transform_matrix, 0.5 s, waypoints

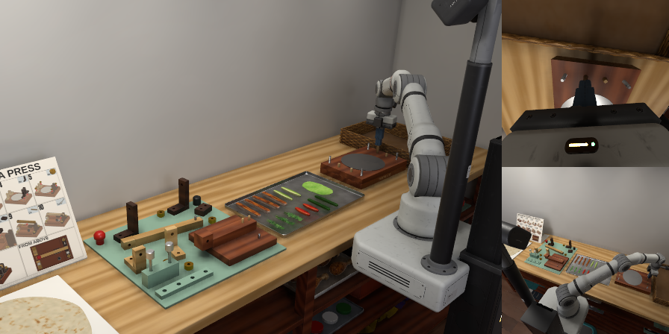R 571 -524 92, -1 1 -100, -98 -20 0, 0. Base. Camera -606 1355 890, 66 -64 -40, -69 -73 4
matrix: 0.204 -0.979 -0.007 0.571 -0.979 -0.204 0.010 -0.524 -0.011 0.005 -1.000 0.092; gripper: 0.000
base: 0.000 0.000 0.000

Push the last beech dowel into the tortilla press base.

matrix: 0.204 -0.979 0.003 0.571 -0.979 -0.204 0.001 -0.524 0.000 -0.003 -1.000 0.080
